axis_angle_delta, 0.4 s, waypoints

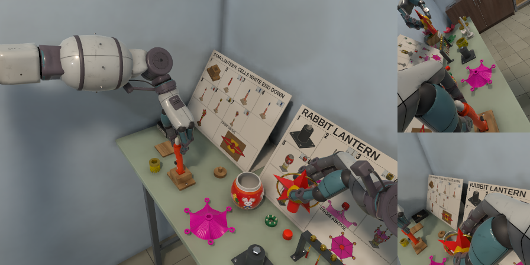R 661 -254 274, -2 71 -71, 100 3 0, 28, tips 22 31 153, 29 80 154, 6 80 154. L 768 125 148, 1 0 -100, 30 95 0, 8, tips 21 -39 153, 23 -79 155, 9 -55 79. Base. Camera 156 -290 770, 69 39 -61, 49 -87 0

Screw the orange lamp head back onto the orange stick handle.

right position: 0.0 0.0 -0.1; rotation: 0.12 0.56 -0.82 0.2; gripper: 1.3; thumb: 0.2 2.4 -0.7; index: 0.0 -1.5 -0.5; middle: 0.1 -0.7 -0.2
left position: 0.1 -0.2 -0.2; rotation: 0.00 0.02 -1.00 45.4; gripper: 0.0; thumb: 0.3 -2.2 -0.7; index: 0.3 2.2 -0.7; middle: 0.0 0.0 0.0
base: 0.0 0.0 0.0
